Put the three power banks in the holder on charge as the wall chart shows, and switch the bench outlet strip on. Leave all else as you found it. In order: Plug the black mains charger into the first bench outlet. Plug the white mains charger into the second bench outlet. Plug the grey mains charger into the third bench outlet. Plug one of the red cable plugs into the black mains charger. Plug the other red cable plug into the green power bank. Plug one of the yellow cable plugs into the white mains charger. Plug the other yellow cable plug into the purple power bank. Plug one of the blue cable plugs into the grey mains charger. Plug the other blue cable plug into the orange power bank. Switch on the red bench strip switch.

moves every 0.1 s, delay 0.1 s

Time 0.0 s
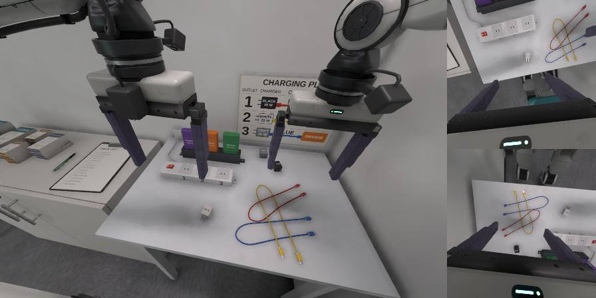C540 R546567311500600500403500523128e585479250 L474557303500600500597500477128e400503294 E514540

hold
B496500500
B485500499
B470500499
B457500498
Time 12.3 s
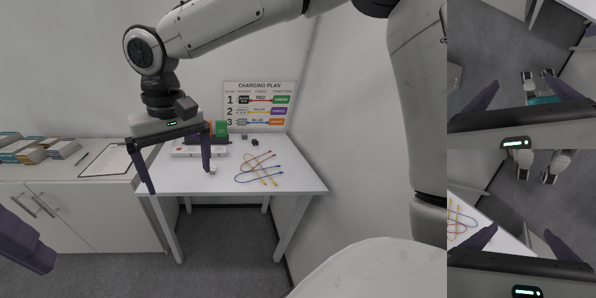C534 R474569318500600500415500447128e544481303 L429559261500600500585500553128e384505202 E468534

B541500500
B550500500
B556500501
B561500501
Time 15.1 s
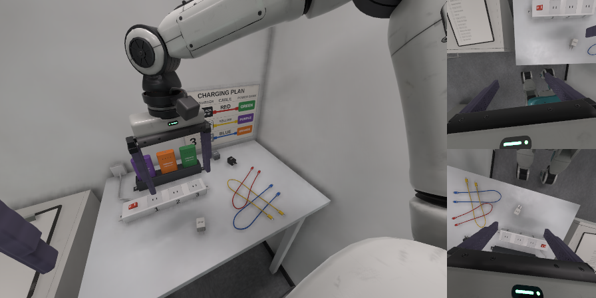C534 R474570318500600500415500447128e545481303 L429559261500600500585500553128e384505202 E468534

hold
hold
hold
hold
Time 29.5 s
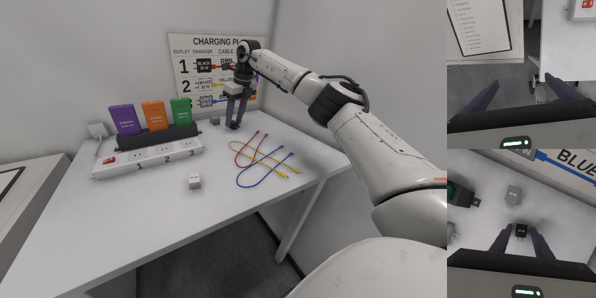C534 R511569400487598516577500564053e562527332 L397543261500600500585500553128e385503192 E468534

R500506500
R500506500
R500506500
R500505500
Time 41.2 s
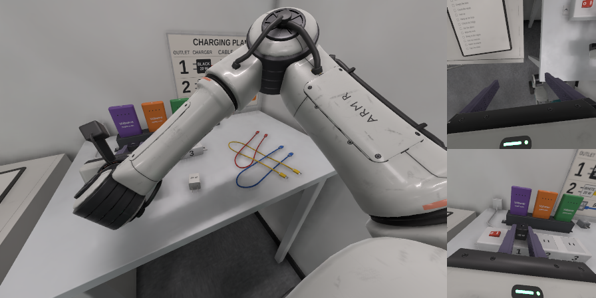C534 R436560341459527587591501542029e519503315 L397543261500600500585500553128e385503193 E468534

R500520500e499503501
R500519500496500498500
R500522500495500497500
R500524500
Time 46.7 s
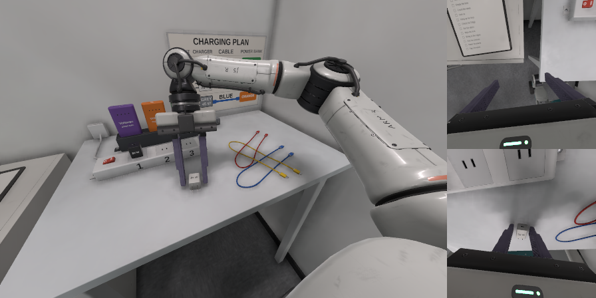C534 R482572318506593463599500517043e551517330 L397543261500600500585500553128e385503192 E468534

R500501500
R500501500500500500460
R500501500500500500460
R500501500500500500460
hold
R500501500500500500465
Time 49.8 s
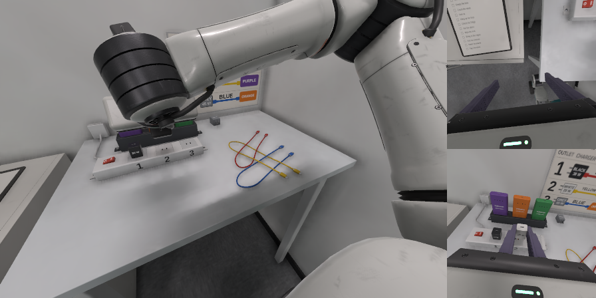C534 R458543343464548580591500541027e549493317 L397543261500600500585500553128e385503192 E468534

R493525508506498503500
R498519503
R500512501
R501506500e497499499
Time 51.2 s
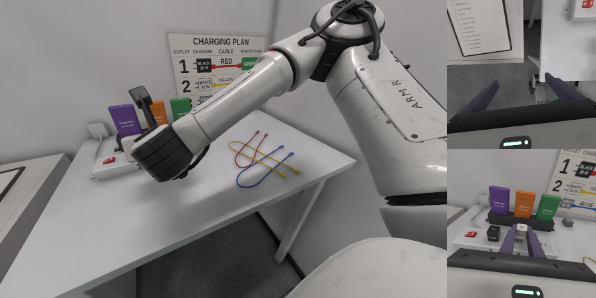C534 R454555348460537584590500543027e543500321 L397543261500600500585500553128e385503192 E468534

R501505500
R500506500
R500506500
R500506500
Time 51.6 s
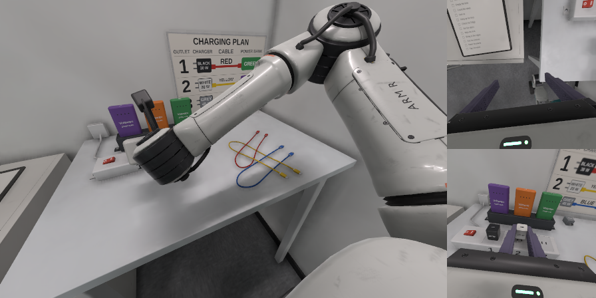C534 R454557348460537584590500543027e542501321 L397543261500600500585500553128e385503192 E468534

R500506499
R500507499499500499500
R500509500
R500510500498500499500
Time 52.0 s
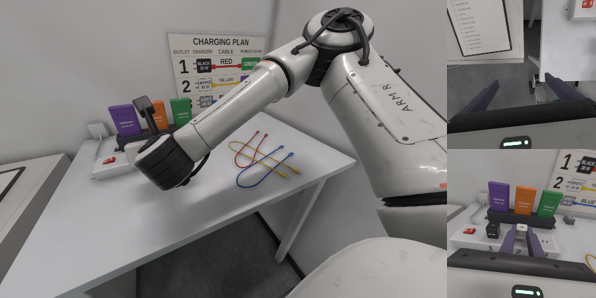C534 R454558348460536584590500543027e541502322 L397543261500600500585500553128e385503192 E468534

R500512500497500499500
R500511500
R500513499497500498500
R500515499
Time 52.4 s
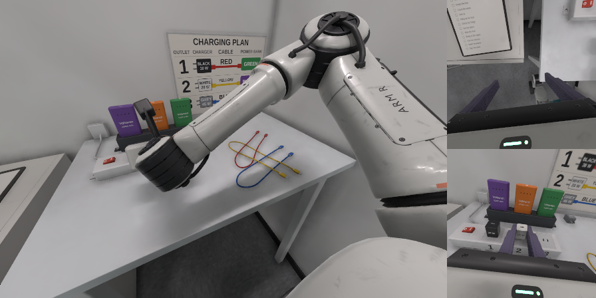C534 R453560349461537584591501542027e541503322 L397543261500600500585500553128e385503193 E468534

R500517499
R500519499495499497500
R500522499
R500520500e499503501
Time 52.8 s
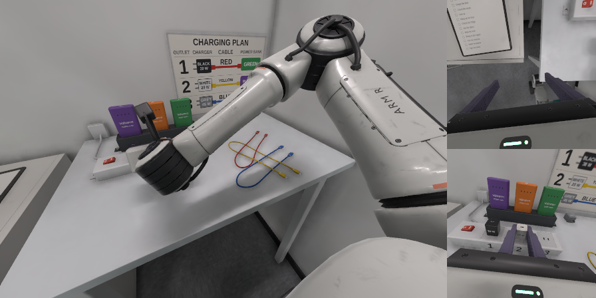C534 R453561349461537584591500542027e540503323 L397543261500600500585500553128e385503193 E468534

R500523500494499497500
R500526500
R499502502500500500500 L499501502
hold
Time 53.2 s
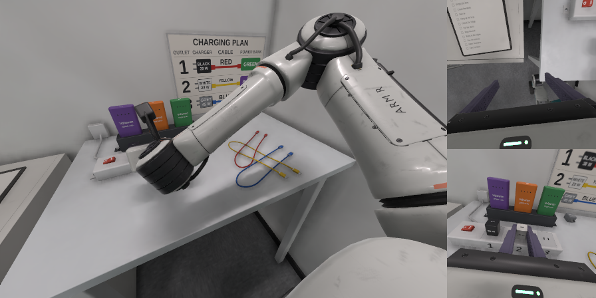C534 R453561349461537584591500542027e540503323 L397542261500600500585500553128e384503193 E468534

hold
hold
hold
hold
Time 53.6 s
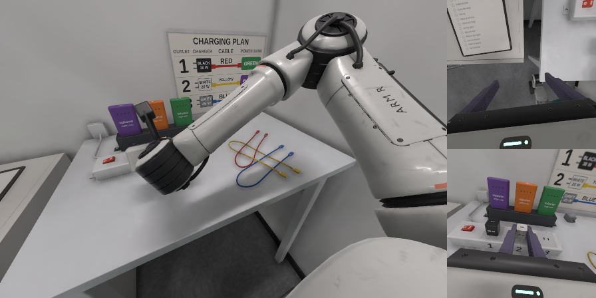C534 R454561348461537584591500542027e540503322 L397542261500600500585500553128e385503192 E468534

R500500500
hold
hold
hold
R500500501500500500515
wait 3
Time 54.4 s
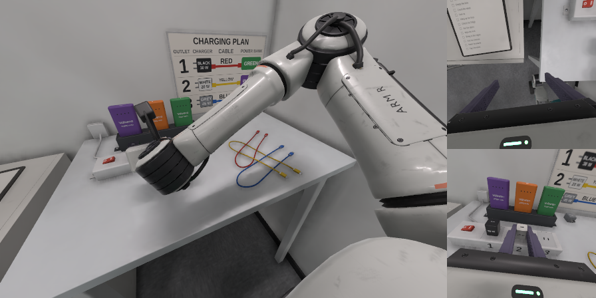C534 R454561348461537584591500542027e540503322 L397543261500600500585500553128e385503192 E468534

hold
hold
R500500499
R503495495497496498500
R508488489493491496500
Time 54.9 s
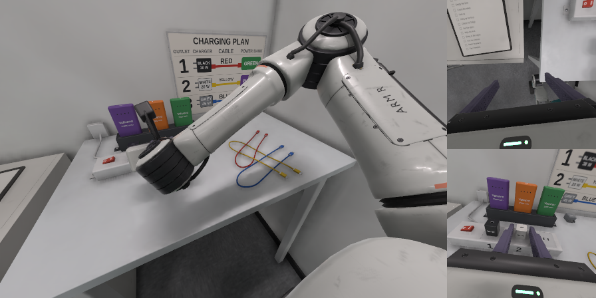C534 R454561348461537584591500542042e540503322 L397543261500600500585500553128e385503192 E468534

R518477487489487494503
R525470489487486492509
R529469505488492493500
R529473523490500494514e541499491
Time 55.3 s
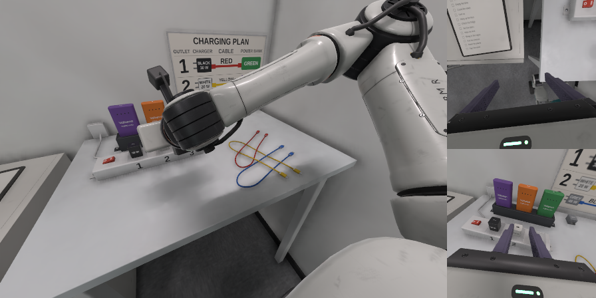C534 R461552344452552571582499557042e562499321 L397543261500600500585500553128e385503192 E468534

R529479536492507495500e524499493
R530482541493511495505e512500496
R531485544493514496500e504500498
R530486545493516496503e498498499
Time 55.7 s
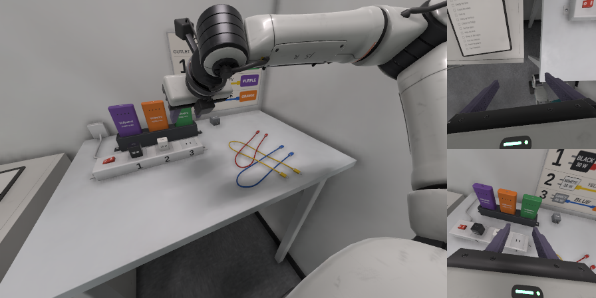C534 R474541357461564566586500551061e575499318 L397543261500600500585500553128e385503192 E468534

R527489546492515496500e492498501
R522493547492512496500
R514499549491507497500
R507505550490502497500
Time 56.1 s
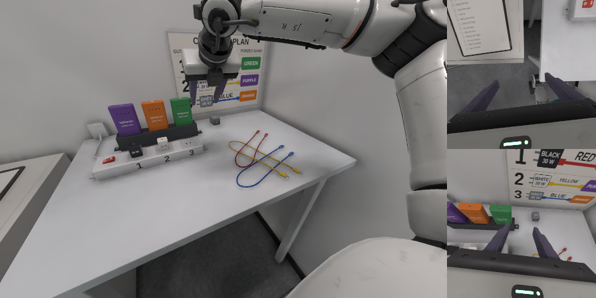C534 R485536377479574563595500532064e572499319 L397542261500600500585500553128e385503192 E468534

R502510548490499497500
R499512546491497496500
R500521541492495496500
R503533535493492497500
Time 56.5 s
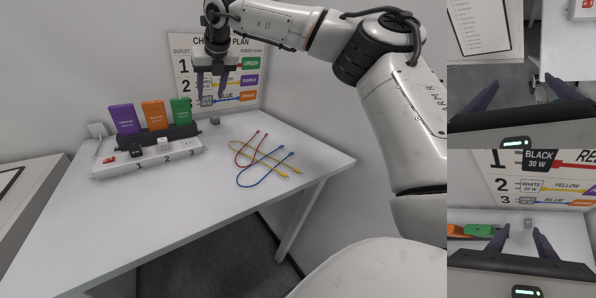C534 R487540398483585550595500532064e558503324 L397542261500600500585500553128e385503192 E468534

R505539527494491498500
R506539518496491498500
R505530510498493499500
R504519506500496499500
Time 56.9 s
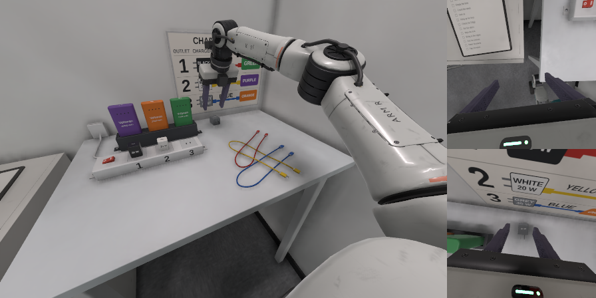C534 R489556410481590538590500544064e549513328 L397542261500600500585500553128e385503192 E468534

R502509503500498500500
hold
R500501500
hold
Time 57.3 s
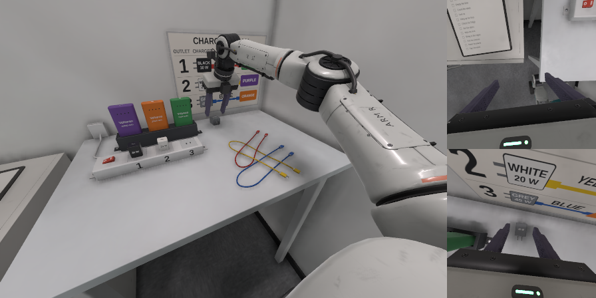C534 R490561412480591537588501548064e550516329 L397542261500600500585500553128e385503192 E468534

hold
R500505501500500499497
R499510502501500499491
R498515503
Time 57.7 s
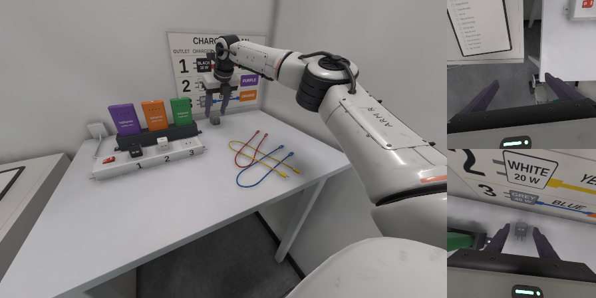C534 R490563412480591537588500548064e550516330 L397542261500600500585500553128e385503192 E468534

R499517503500500500486
R499517501
R500515501
R500511500
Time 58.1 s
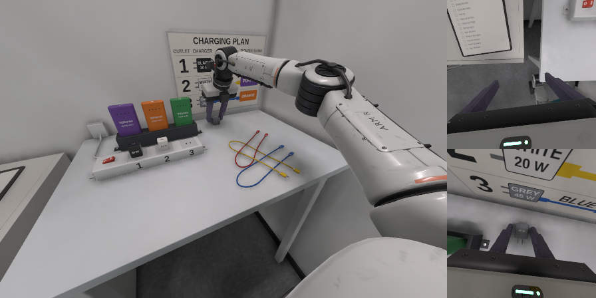C534 R489570413481591537588499548050e550519330 L397542261500600500585500553128e385503192 E468534

R500507500
R500503500
hold
R500501500500500500460
R500501500500500500460
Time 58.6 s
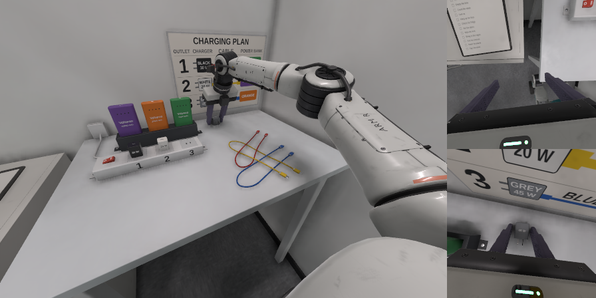C534 R489572413480591537588500548050e551520331 L397542261500600500585500553128e385503192 E468534

R500501500500500500460
hold
hold
R501501500500500500465
hold
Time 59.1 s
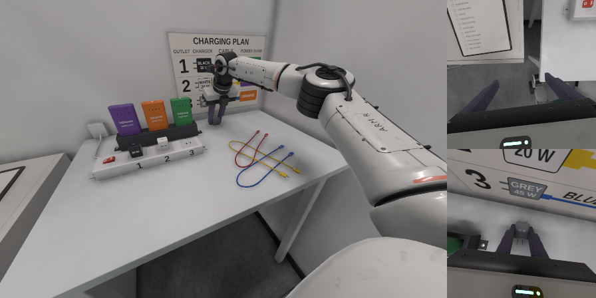C534 R489572413480591537588500548035e551520331 L397543261500600500585500553128e385503192 E468534

hold
hold
hold
R500489501
R500476500
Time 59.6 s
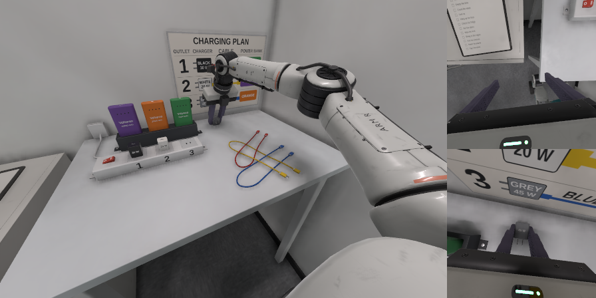C534 R490572412480591537588500547034e552520331 L397542261500600500585500553128e385503192 E468534

R498461495
R498455487
R497466472e515477492 L500500500
R497484457500501500500
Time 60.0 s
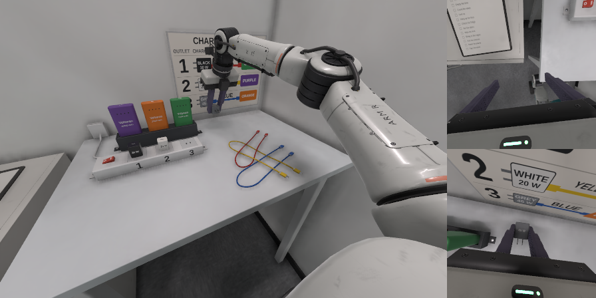C534 R489555409480591538588500547034e550514329 L397543261500600500585500553128e385503192 E468534

R498496449
R497499446499501500500
R496500446499501500500
R495501446499501500500
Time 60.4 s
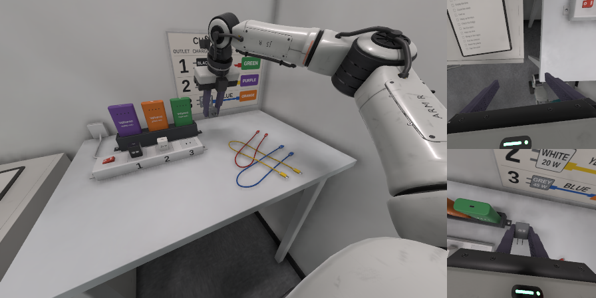C534 R488553386481590539589499546034e564507325 L397543261500600500585500553128e385503192 E468534

R495501445499501500500
R496500445499501500500e510489491
R496500446498501500500e507488491
R496501446498501500500
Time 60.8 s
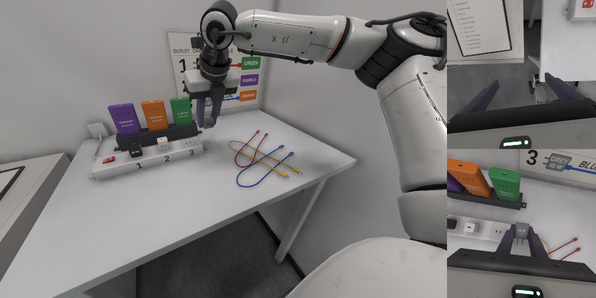C534 R486553363481590539590499545034e571503322 L397542261500600500585500553128e385503192 E468534

R496504446499501500500
R496508448
R496521462499501500500
R498534479
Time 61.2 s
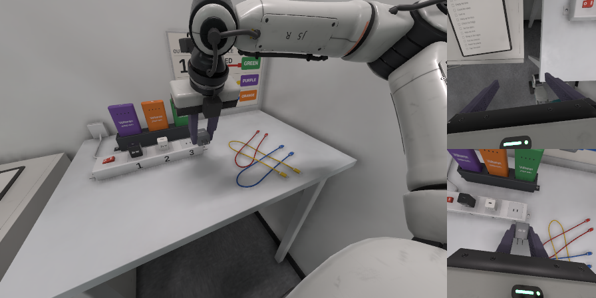C534 R484556341482590539590499543034e572499319 L397542261500600500585500553128e385503193 E468534

R499537491e497507505
R499529497
R500520499
R500513500500500500510
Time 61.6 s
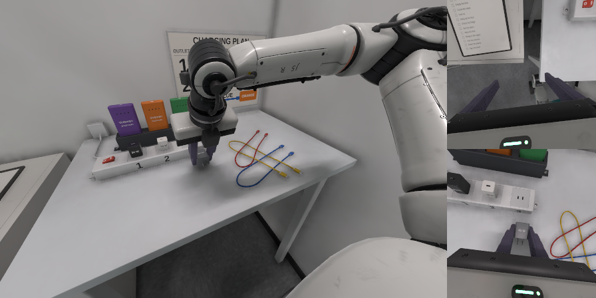C534 R484570337482591538590500543034e570502321 L397542261500600500585500553128e385503192 E468534

R500506500
hold
hold
R500501500499500499500
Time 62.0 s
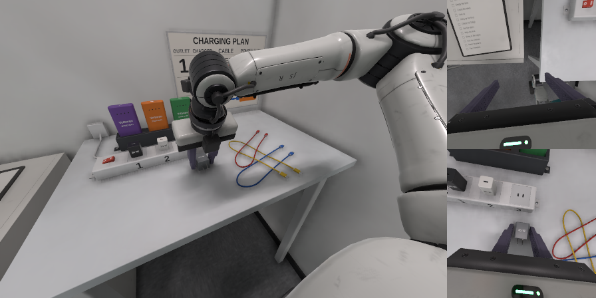C534 R484572337482590539590500543044e570503322 L397542261500600500585500553128e385503192 E468534

R500500500495500497500
R500499500490500495500
R500499499486500494500
R501501498482500492500
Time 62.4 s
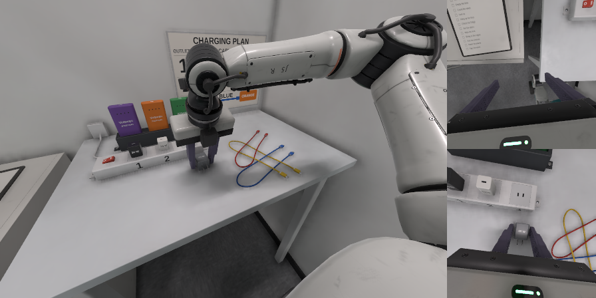C534 R484572337487595529590499543044e568503322 L397542261500600500585500553128e385503192 E468534

R501502498480500491500
R501502498479500490500
R501501498480500490500
R500500498481500491500
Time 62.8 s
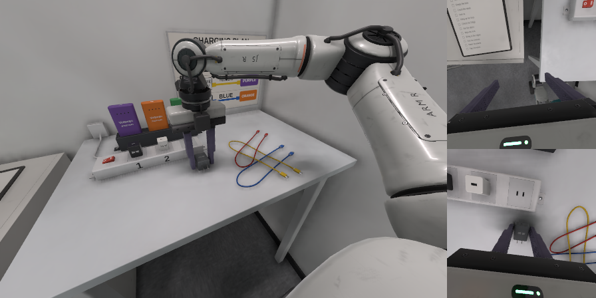C534 R484572336501600498590500543044e560506325 L397542261500600500585500553128e385503192 E468534

R500500498484500493500
R501501499487500494460
R501501499492500496460
R500501500498500498460
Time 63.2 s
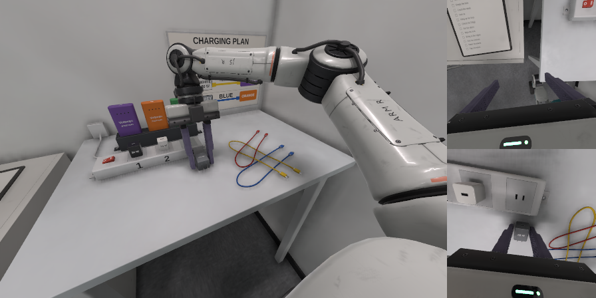C534 R485572335511596476590500543044e549511327 L397542261500600500585500553128e385503192 E468534

hold
R500501500500500500466
R500501500500500501500
hold
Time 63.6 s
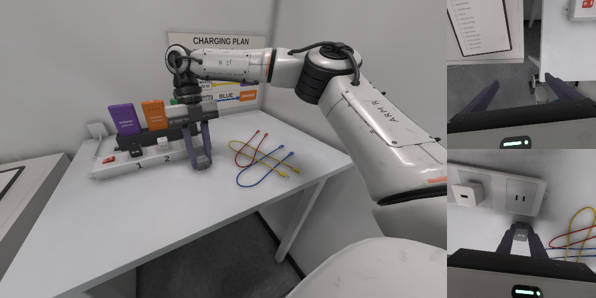C534 R485572335512596475590500543034e547511328 L397542261500600500585500553128e385503192 E468534

hold
R500490501502500501500
R500477501505500502500e506484493
R500463501511500505500
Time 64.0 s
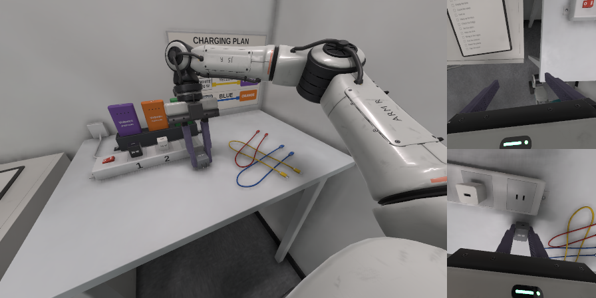C534 R485569335511597477590500543034e548511327 L397542261500600500585500553128e385503192 E468534

R498458502517500508500
R497463503521500510500
R496472504522500511500
R495479505523500511500
